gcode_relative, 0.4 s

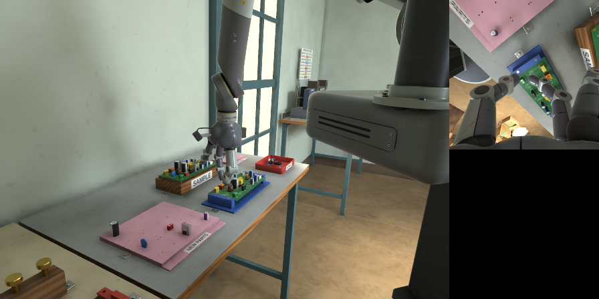R 506 221 98, 5 1 -100, 99 11 5, 16, tips 0 -21 176, 30 121 160, 0 19 178, -30 124 157. Base. Camera -321 455 419, 93 -26 -26, -27 -96 1

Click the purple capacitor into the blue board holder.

G91 G1 X-67.9 Y62.6 Z-17.3 A0.0 B0.0 C0.0 S16.0
M100 (index) 0.0 0.6 -0.9
M100 (ring) 0.0 0.1 -1.2
